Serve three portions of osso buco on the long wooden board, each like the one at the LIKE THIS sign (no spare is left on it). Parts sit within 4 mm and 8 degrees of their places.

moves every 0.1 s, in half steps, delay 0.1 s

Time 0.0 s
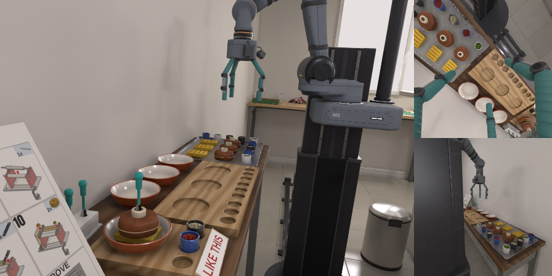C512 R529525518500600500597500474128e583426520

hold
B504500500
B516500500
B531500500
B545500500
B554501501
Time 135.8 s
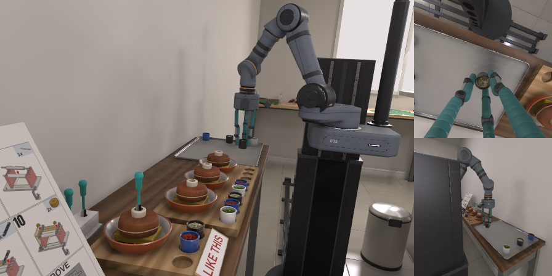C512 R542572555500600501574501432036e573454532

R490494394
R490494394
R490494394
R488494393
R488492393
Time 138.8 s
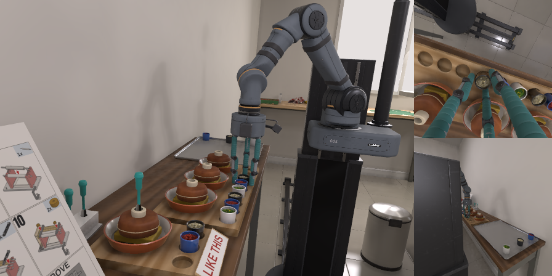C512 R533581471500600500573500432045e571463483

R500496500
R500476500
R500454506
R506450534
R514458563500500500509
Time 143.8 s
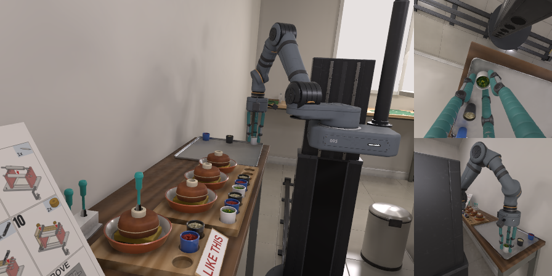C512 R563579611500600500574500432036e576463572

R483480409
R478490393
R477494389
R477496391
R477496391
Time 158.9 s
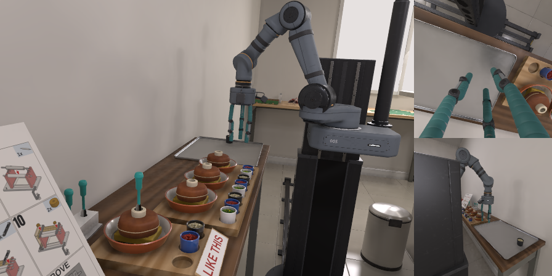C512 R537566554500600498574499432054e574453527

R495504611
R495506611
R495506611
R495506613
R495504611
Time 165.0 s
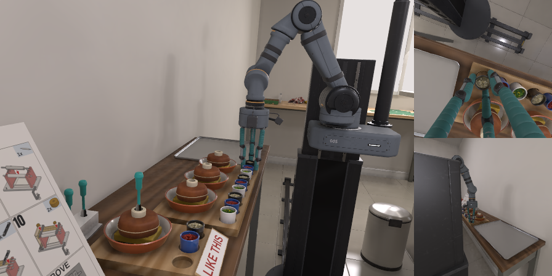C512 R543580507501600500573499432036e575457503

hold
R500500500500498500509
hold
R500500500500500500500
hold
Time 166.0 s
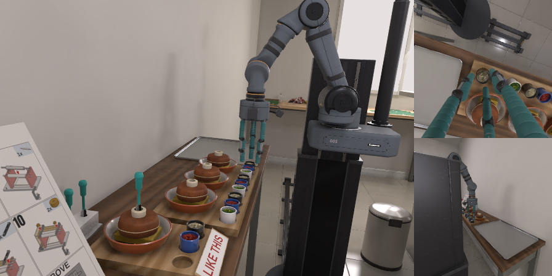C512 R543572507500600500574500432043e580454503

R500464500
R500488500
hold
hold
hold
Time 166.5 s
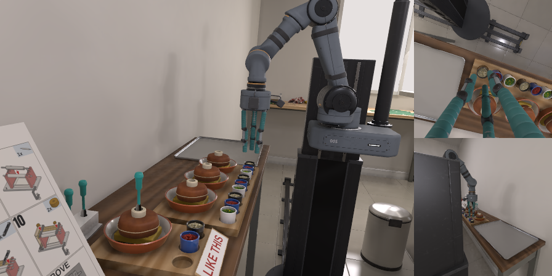C512 R543565507501600500574499432032e586451503

hold
B502500500
B507500500
B515500500
B523500500
B530500500
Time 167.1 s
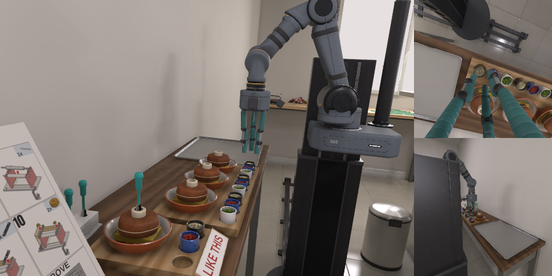C512 R542565503501600500574499432032e585451500

B537500500
B544500499
B550500499
B555500500
B559501500
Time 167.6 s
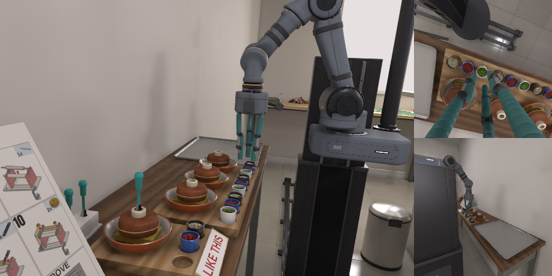C512 R535565481501600500573499432032e579451479

B563501500
B566500499
B569500499
B570500499
B571501500
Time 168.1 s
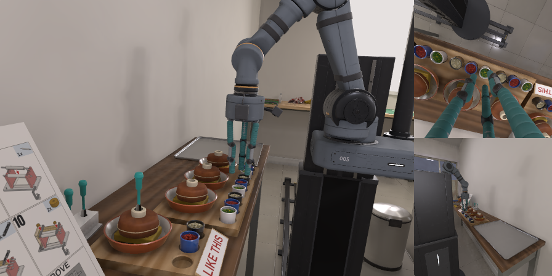C512 R526565446501600500573499432032e570451445

B571501500
B570500500
B567501499
B565501499
B561500500
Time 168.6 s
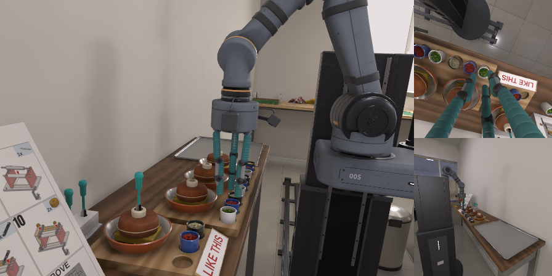C512 R516566409501600500573499432032e560451408

B557500500
B552501500
B547501499
B541500499
B534500500
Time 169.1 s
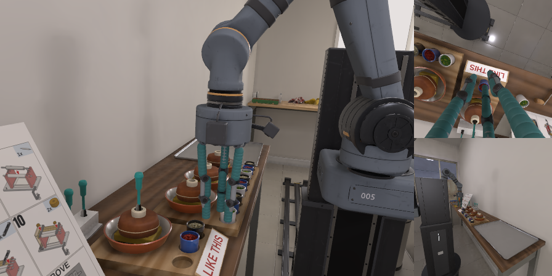C512 R509565381501600500573500432032e552451379

B526501500
B519501500
B512500500
hold
hold
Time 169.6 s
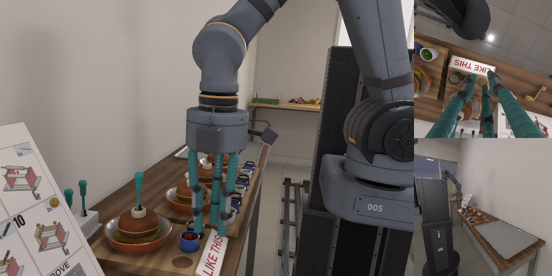C512 R505566370501600500573499432032e549451366

hold
hold
hold
hold
hold
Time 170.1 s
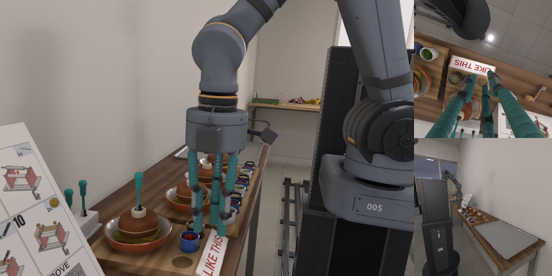C512 R505565371501600500573499432032e549451366

R498476502
R490450505
R471432512500500502500
R451428521
R432438530498500502500
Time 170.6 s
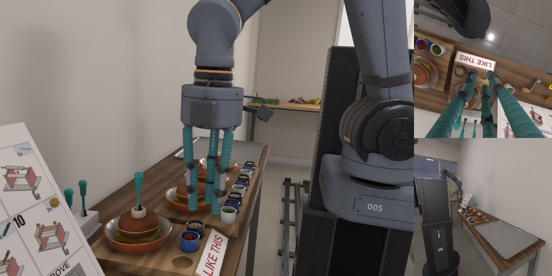C512 R501554372500600500573500432032e552450366

R418452535498500504500
R410468539498500504500
R406478540498500504500
R404486542498500506500
R404492542
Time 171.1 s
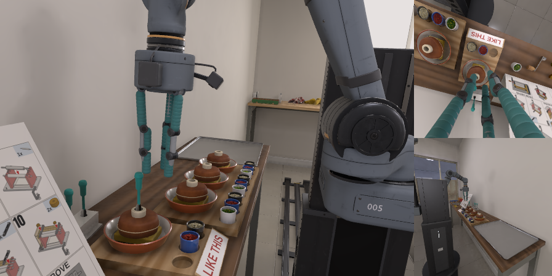C512 R478544382497600499573501432032e539452373

R404494542498500506500
R402496542
R404498542498500506500
R406506542498498508500
R412522539
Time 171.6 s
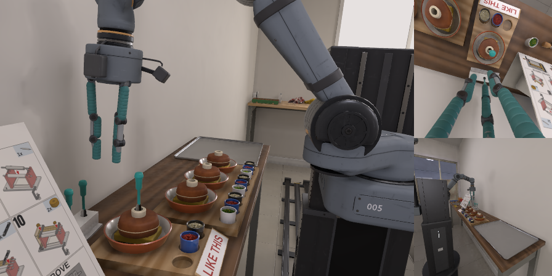C512 R453543394494600498573503432032e517461384

R422538535500500506500
R445546523
R475544510
R492526500498500504500
hold
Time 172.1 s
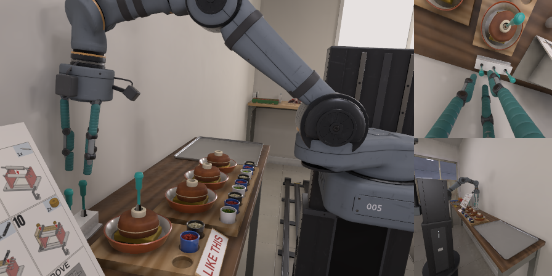C512 R438553400492600498573505432032e503472391

hold
hold
R500522506502500502497
R501544510
R500550506
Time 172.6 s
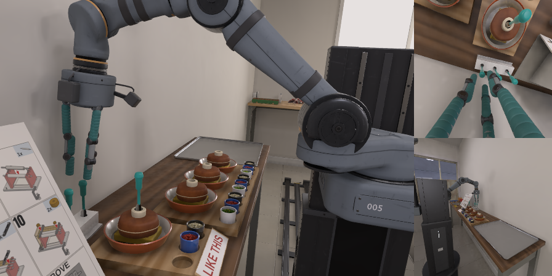C512 R438556401490599498573506432029e503472391

R500540502
R500522500
hold
hold
R500500500500500500489
hold
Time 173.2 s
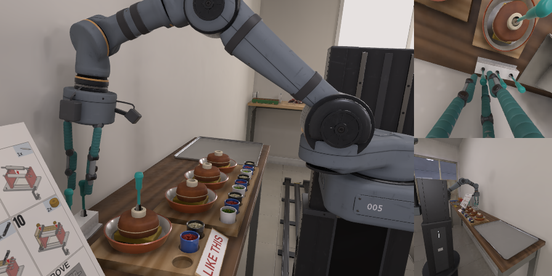C512 R438563401490599498573506432029e502474391

hold
hold
R500500500500500500497
hold
hold
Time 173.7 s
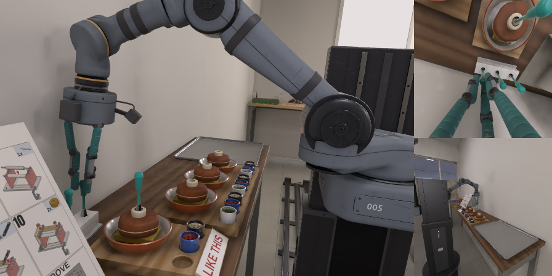C512 R438563401490599498573506432017e502474391

hold
R500474500
R502448502
R509442511
R520450527
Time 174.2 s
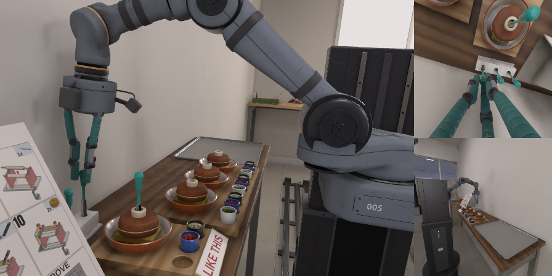C512 R439556402490599498573506432016e503472391

R539464552
R557478575
R563486586
R565490586
R565492584
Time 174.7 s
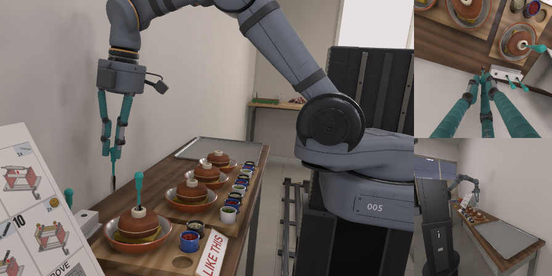C512 R452548419489599498573507432016e512464398

R565492584
R563490584
R563490586
R565490584
R565492584
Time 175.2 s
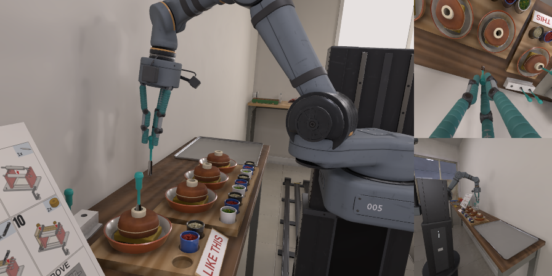C512 R469546443489599498573506432016e523459408

R563490584
R563490586
R563490586
R563490584502500500500
R565490584e521506547
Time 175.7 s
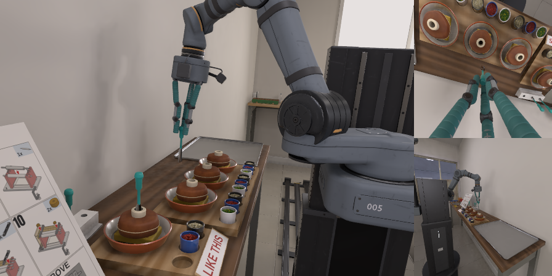C512 R487543466490599498573506432016e530457421

R565490584
R563492584
R563492586
R563492586
R561492582
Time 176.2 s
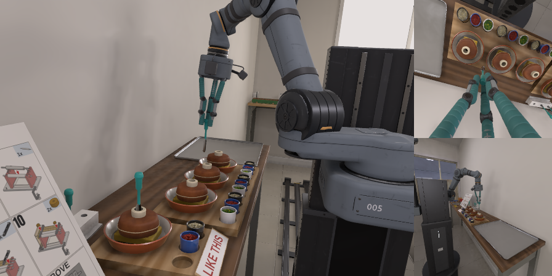C512 R505541490490599498573506432016e536459435

R550500565
R533508546
R515508521
R504502506
hold
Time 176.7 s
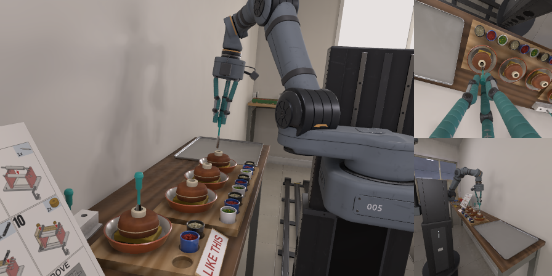C512 R514541502490599498573506432016e540461448

hold
R502526504
R504552506500500498500
R502554504
R500540502
